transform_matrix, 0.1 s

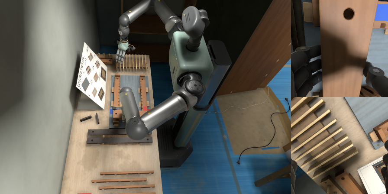R 420 -365 155, -1 0 -100, 50 87 0, 126, tips 0 -75 145, 23 74 147, 0 74 147, -23 74 147. L 396 126 74, 2 -14 -99, -3 -99 14, 55, tips 0 41 145, 23 -32 147, 0 -31 146, -23 -31 147. Base. Camera 414 855 1289, -10 -58 -81, -99 5 9
right matrix: -0.867 0.499 -0.011 0.420 0.499 0.867 0.001 -0.365 0.010 -0.005 -1.000 0.155; gripper: 0.126; thumb: 0.000 -0.075 0.145; index: 0.023 0.074 0.147; middle: 0.000 0.074 0.147; ring: -0.023 0.074 0.147
left matrix: 0.999 -0.030 0.021 0.396 -0.026 -0.989 -0.145 0.126 0.025 0.144 -0.989 0.074; gripper: 0.055; thumb: 0.000 0.041 0.145; index: 0.023 -0.032 0.147; middle: 0.000 -0.031 0.146; ring: -0.023 -0.031 0.147
base: 0.000 0.000 0.000

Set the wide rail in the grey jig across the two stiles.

right matrix: -0.867 0.499 -0.011 0.420 0.499 0.867 0.001 -0.365 0.010 -0.004 -1.000 0.155
left matrix: 0.999 -0.030 0.019 0.397 -0.027 -0.989 -0.146 0.126 0.023 0.145 -0.989 0.069; gripper: 0.040; thumb: 0.000 0.014 0.139; index: 0.023 -0.015 0.143; middle: 0.000 -0.015 0.142; ring: -0.023 -0.016 0.143
